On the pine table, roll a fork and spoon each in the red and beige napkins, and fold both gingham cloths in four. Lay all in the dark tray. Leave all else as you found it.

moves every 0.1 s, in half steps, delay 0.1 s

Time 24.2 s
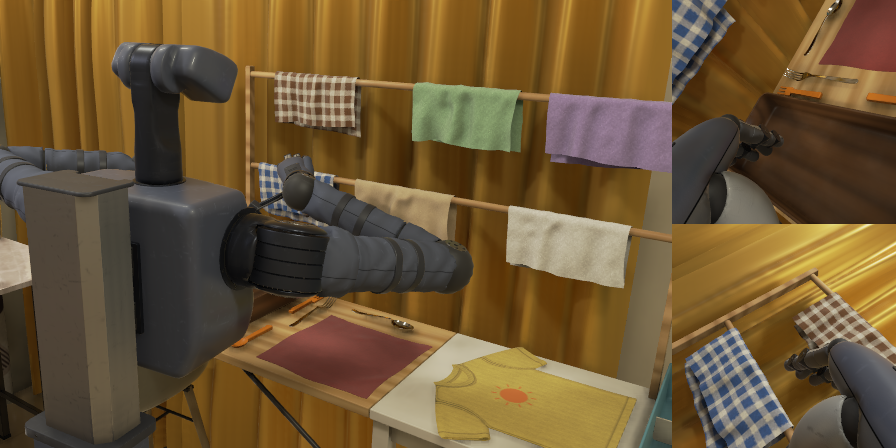C517 R482594608514565574469432566096t515488623i521606624m504606625r487607622l472604602e552604523 L421630624500600500407500464096t515512623i521394624m504394625r487393622l472396602e326575583

R478626440441528560500
R490612438444530548500
R517590447452534529500e482550480
R549568460461536510500e490536480
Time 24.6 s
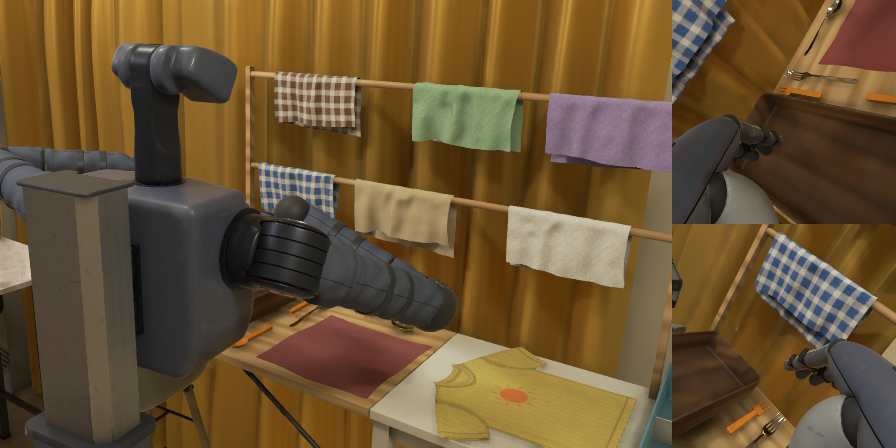C517 R477624594487592537512465593096t515488623i521606624m504606625r487607622l472604602e547620520 L420630624500600500407500464096t515512623i521394624m504394625r487393622l472396602e326575583

R565552468470534499500e498522480
R569540473475532493500e502514480
R565532474478528490500e503510482
R557526474481522491500e504508484
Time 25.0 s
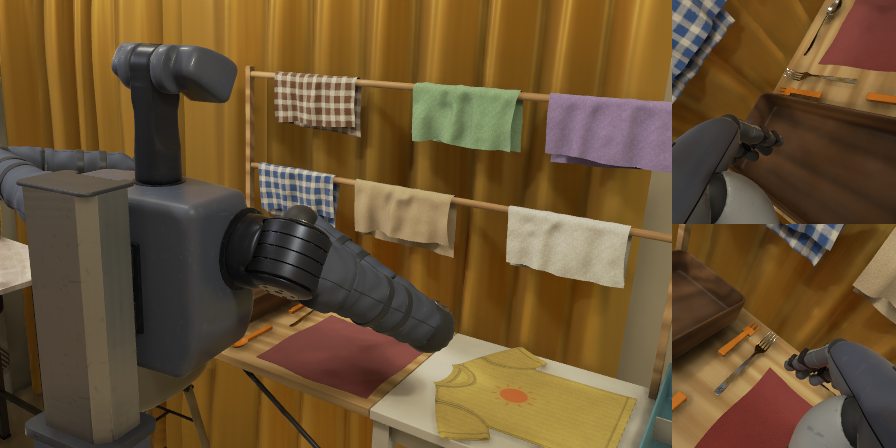C517 R490636586491598516538489592096t515488623i521606624m504606625r487607622l472604602e546626515 L421630624500600500407500464096t515512623i521394624m504394625r487393622l472396602e326575583

R547522475483520493500e502508487
R537516478486516494500e502504491
R528512481490512495500e502504493
R521508485493508496500e501502496
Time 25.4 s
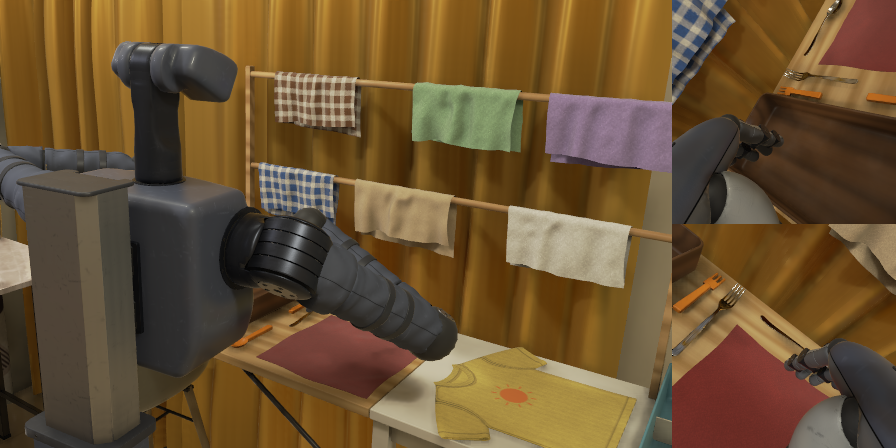C517 R501642580498600504552498586096t515488623i521606624m504606625r487607622l472604602e547628511 L421630624500600500407500464096t515512623i521394624m504394625r487393622l472396602e326575583

R512504492495506497500
hold
hold
R500500500
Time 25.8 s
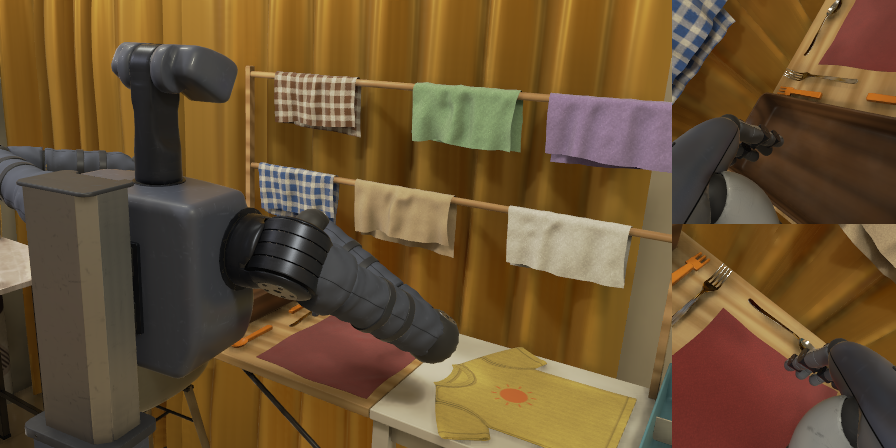C517 R504643577500600500556500583096t515488623i521606624m504606625r487607622l472604602e547629510 L421630624500600500407500464096t515512623i521394624m504394625r487393622l472396602e326575583

hold
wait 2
Ri501500500m501500500r500484501l500495503
Ri502500500r500456492l502471507
Rm502500500r502437465l507442492
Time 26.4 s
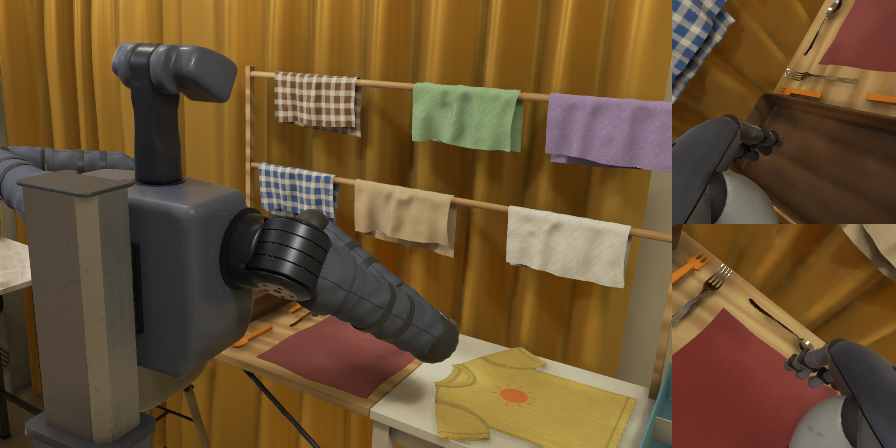C517 R504643578500600500556500583096t515488623i522606624m504606625r487598623l472602604e547629510 L421630624500600500407500464096t515512623i521394624m504394625r487393622l472396602e326575583

Ri502500500r503451448l507440463
Rr502477457l504464452
Rl501492466
Rl500501489
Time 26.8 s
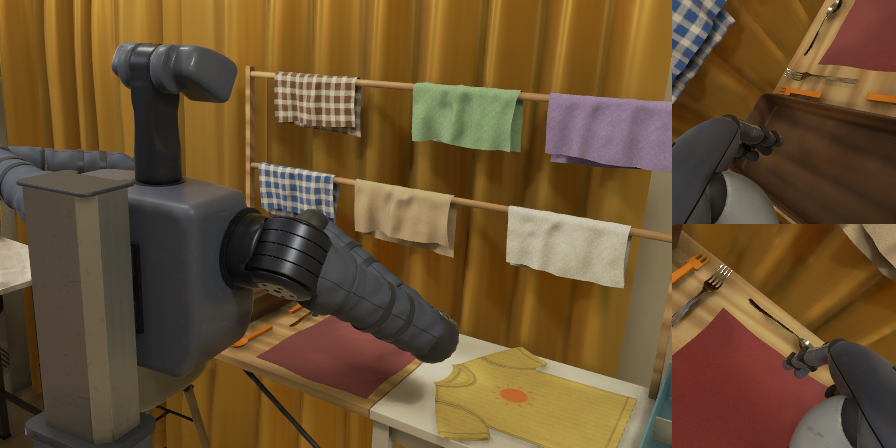C517 R504643578500600500556500583096t515488623i524605624m506606625r490540572l479537567e547629510 L421630624500600500407500464096t515512623i521394624m504394625r487393622l472396602e326575583

Rt500502501i500496501m500497500r500500495l500501496
R504502505t500511501i500486501m500489500
R507506510t500511501i500486501m500488500
R514512519t500513501i500489500m500488500
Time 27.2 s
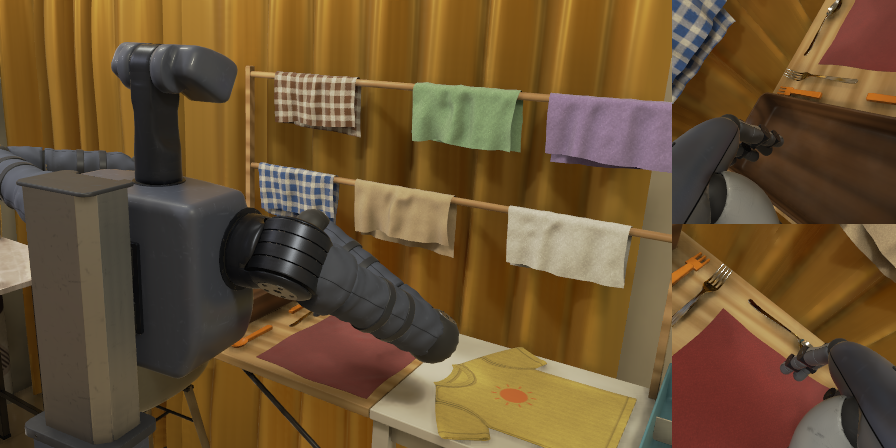C517 R504643578500600500556500583089t515494624i524596626m506600625r490540567l478539560e547629510 L421630624500600500407500464096t515512623i521394624m504394625r487393622l472396602e326575583

R519516528500502500500t500512500i500490500m500488500
R523522535t500513500i500489500m500488500
R527524542500502500500t500512500i500489500m500488500
R530526545500504500500t500511500i500489500m500488500
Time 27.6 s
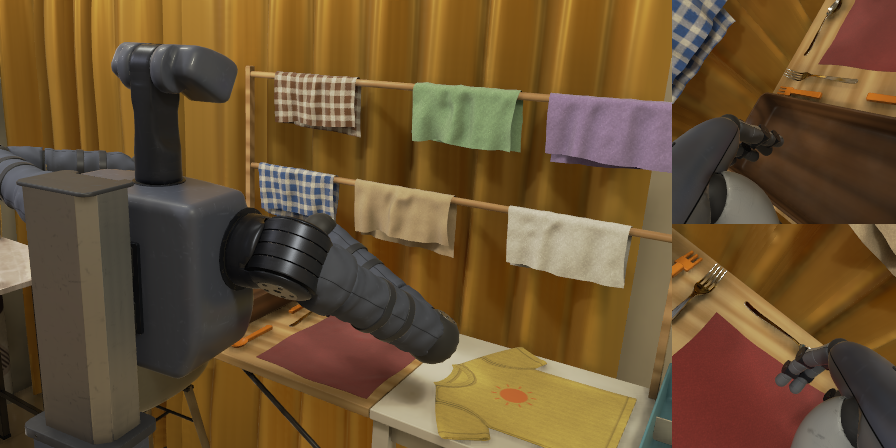C517 R509648585500600500557500582059t515509624i524582626m506585625r490540566l478539560e547629510 L421630624500600500407500464096t515512623i521394624m504394625r487393622l472396602e326575583

R533526548t500510500i500489500m500488500
R533526548502502499500t500509500i500494500m500490500
R533524546502504499500t500504500i500495500m500495500
R529522541t500503500m500497500
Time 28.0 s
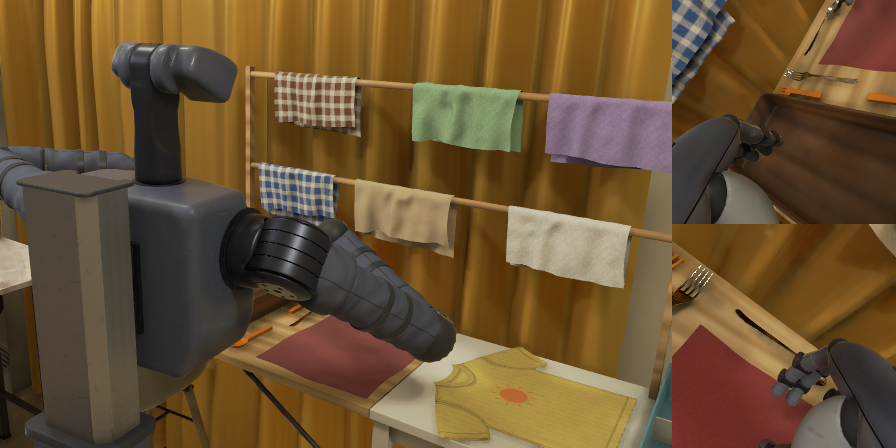C517 R516653596500600499559501581035t515521625i524571626m506571625r490540566l478539560e546629512 L421630624500600500407500464096t515512623i521394624m504394625r487393622l472396602e326575583

R526518538502502499500t500501500e497494511
R523514535502502499500t500510498i499494499m500494499r500501498l501500498e498492513
R522512533t500502500i500500499m501500500r500501500l501500500
R522512531500502500500i500501500m500501500
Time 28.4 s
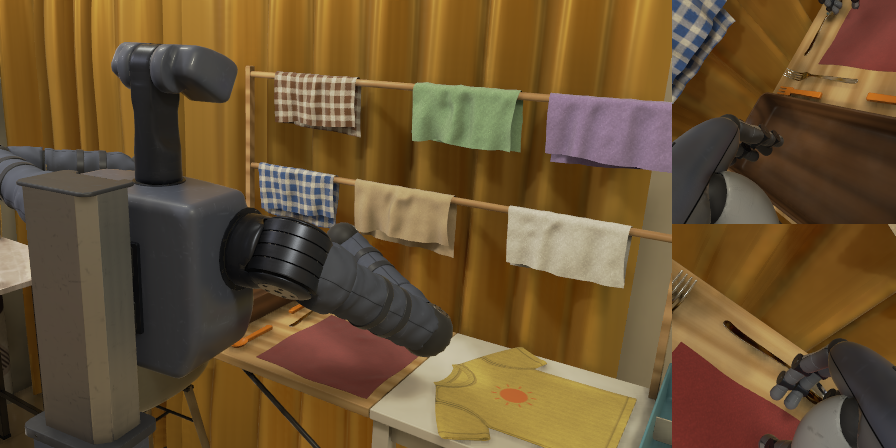C517 R522657604500600500560500580026t515526624i523567625m506567625r490540565l479539559e545628515 L421630624500600500407500464096t515512623i521394624m504394625r487393622l472396602e326575583

R520512532500504500500r500500501
R520510532m500501500
R522510533502502499500
R522510531
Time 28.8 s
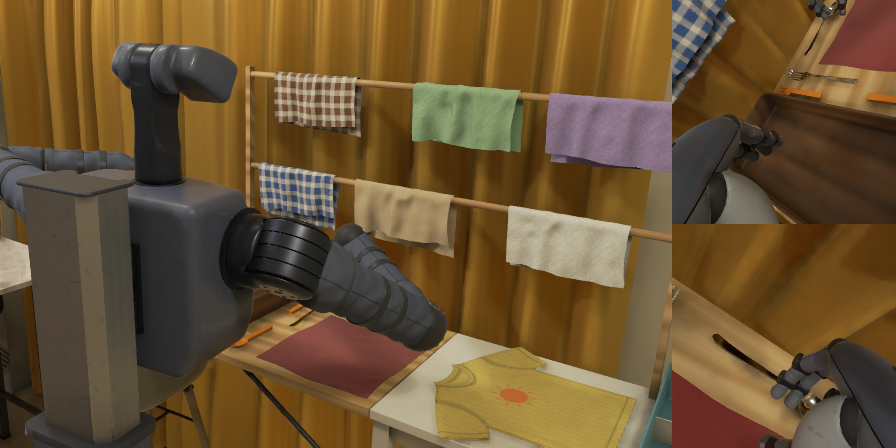C517 R526660611500600499561501579030t515524625i524569626m506569625r490540566l479539560e543627518 L421630624500600500407500464096t515512623i521394624m504394625r487393622l472396602e326575583

R521508529502502499500
R519506528
R516506524500502500500
R515506521
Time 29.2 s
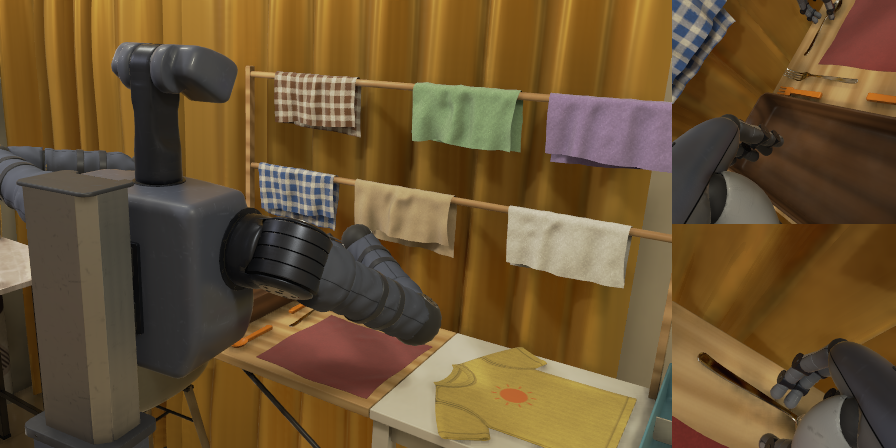C517 R531662618500600500562500578030t515524625i524569626m506569625r490540566l479539560e541626522 L421630624500600500407500464096t515512623i521394624m504394625r487393622l472396602e326575583

R512504517500502500500
R508504512
R504502507
hold
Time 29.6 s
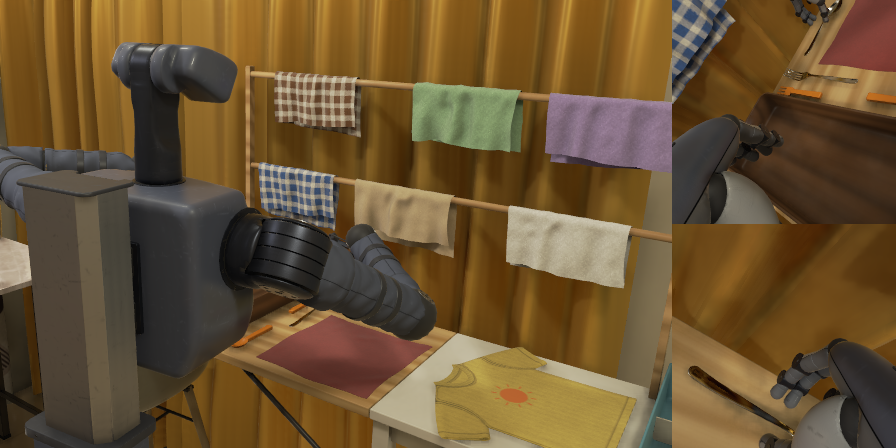C517 R533663622500600499563501577030t515524625i524569626m506569625r490540566l479539560e539625525 L421630624500600500407500464096t515512623i521394624m504394625r487393622l472396602e326575583

R500500500
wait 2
R501504502
R501510502
R501516502500502500500
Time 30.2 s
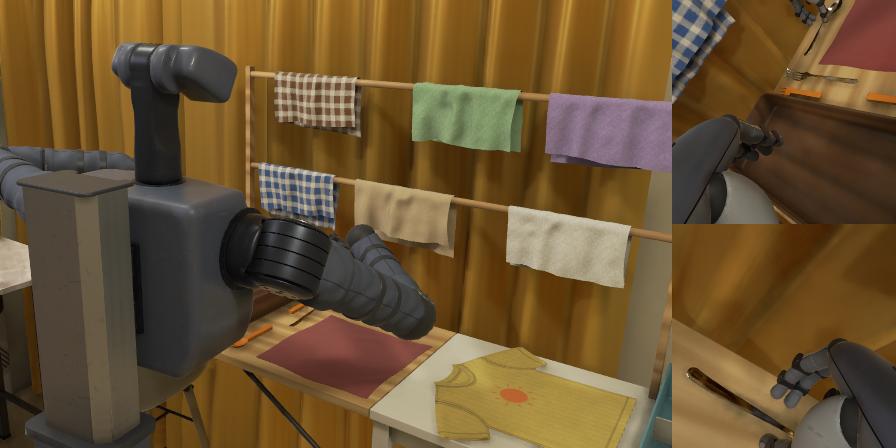C517 R533663622500600500563500577030t515524625i524569626m506569625r490540566l479539560e539625525 L421630624500600500407500464096t515512623i521394624m504394625r487393622l472396602e326575583

R502520501
R503522503
R503520503
R503516503502502499500
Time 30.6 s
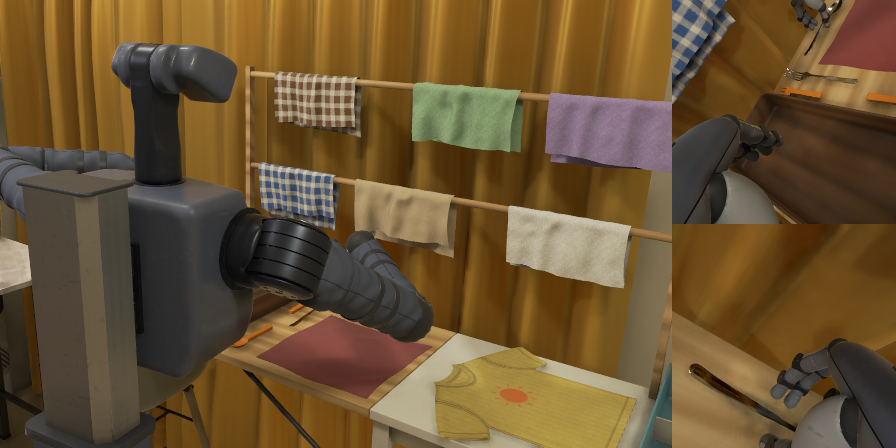C517 R534668622500600499564501577030t515524625i524569626m506569625r490540566l479539560e538627525 L421630624500600500407500464096t515512623i521394624m504394625r487393622l472396602e326575583

R502510501e502498499
R500506500
hold
hold
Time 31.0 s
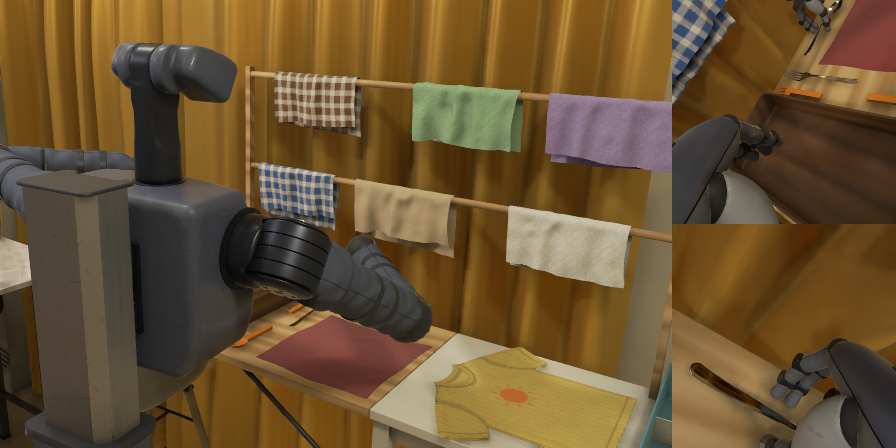C517 R534670623500600500565500576030t515524625i524569626m506569625r490540566l479539560e538627525 L420630624500600500407500464096t515512623i521394624m504394625r487393622l472396602e326575583

hold
Rt500506500i500494500m500495500
hold
Ri500494500m500495500
Rt500506500i500494500m500495500
